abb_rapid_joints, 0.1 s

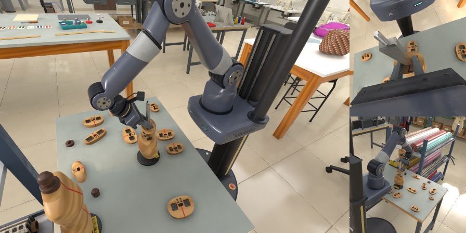R joints -1 53 80 0 89 0, 410 5 962, -67 -2 -74, -2 100 -1, 27. Torso joints 580. Base. Camera 585 499 1448, -40 -65 -65, -89 45 9
MoveAbsJ [-1.1,52.9,80.0,-0.4,89.1,0.2], vmax, fine, tool0;
g_MoveTo 26.6;
Set_torso [580.1];
Set_base [0.0,0.0,0.0];

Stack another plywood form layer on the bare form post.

MoveAbsJ [-1.1,57.4,79.7,-0.5,84.6,0.3], vmax, fine, tool0;
g_MoveTo 0.0;
Set_base [0.0,0.1,0.0];
